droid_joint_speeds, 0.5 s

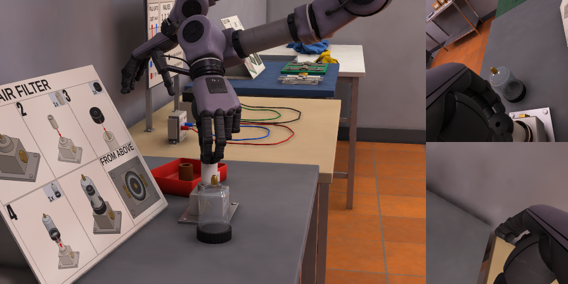R joints 39 -18 31 148 37 -153, 621 46 174, 0 0 -100, 100 0 0, 96, tips 15 -12 123, 26 105 124, 5 106 125, -16 106 122, -40 102 103. L joints 6 -1 66 -30 -95 129, 355 359 117, 0 -1 -100, 58 -82 1, 25, tips 16 -28 124, 22 -67 125, 5 -68 125, -11 -40 61, -27 -37 56. Torso joints 772. Base. Camera -59 1464 410, 33 -91 -23, -94 -34 0

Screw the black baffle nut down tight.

[0.00, 0.00, -0.01, 0.00, 0.00, 0.00, 0.00, 0.000, 0.000, 0.000, 0.000, 0.000, 0.000, 0.000, 0.000, 0.000, 0.000, 0.000, 0.000, 0.000, 0.000, 0.000, -0.59, 0.07, 0.55, -0.17, 1.21, -1.63, 0.90, -0.002, 0.011, 0.004, 0.000, -0.005, 0.002, 0.000, -0.006, 0.002, 0.000, -0.003, -0.007, 0.000, -0.002, -0.005, 0.000, 0.000, 0.000, 0.000]
